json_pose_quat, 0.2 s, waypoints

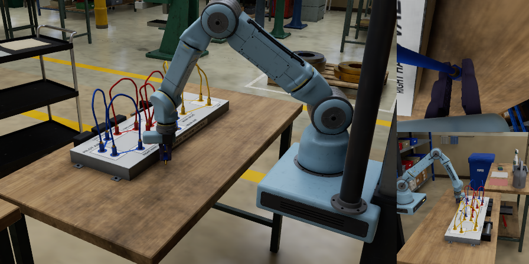R 524 151 33, -5 7 -100, -81 -59 0, 13. Base. Camera -180 1164 685, 46 -79 -42, -86 -50 1
{"arm": {"position": [0.524, 0.151, 0.033], "rotation": [0.020, -0.890, 0.454, 0.040], "gripper": 0.013}, "base": [0.000, 0.000, 0.000]}

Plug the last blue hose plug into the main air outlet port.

{"arm": {"position": [0.526, 0.145, 0.056], "rotation": [-0.003, -0.912, 0.411, -0.007], "gripper": 0.000}}
